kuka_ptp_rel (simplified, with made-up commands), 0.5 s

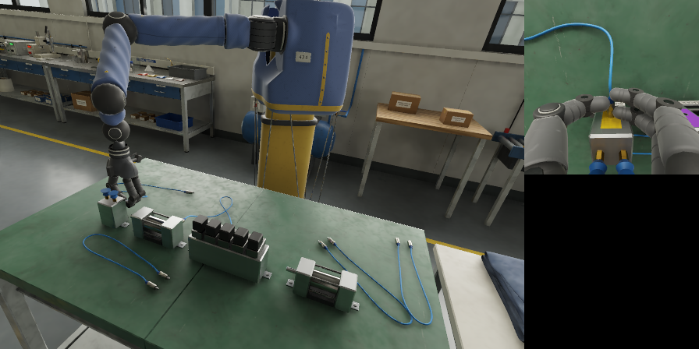R joints 83 84 -107 96 -65 -5 46, 553 -749 898, 2 -1 -100, 57 82 0, 2, tips 0 -15 158, 15 6 161, -15 13 161. Torso joints 852. Base. Camera 1444 -451 1473, -87 17 -46, 15 99 8

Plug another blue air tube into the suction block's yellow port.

PTP_REL {A1 0.23, A2 0.41, A3 0.36, A4 0.61, A5 -0.57, A6 -0.16, A7 0.17}
GRIP(23.3)
SET_thumb({thumb_x 0.0, thumb_y -10.8, thumb_z 3.7})
SET_index({index_x 0.0, index_y 12.7, index_z 1.8})
SET_middle({middle_x 0.0, middle_y 12.4, middle_z 1.8})
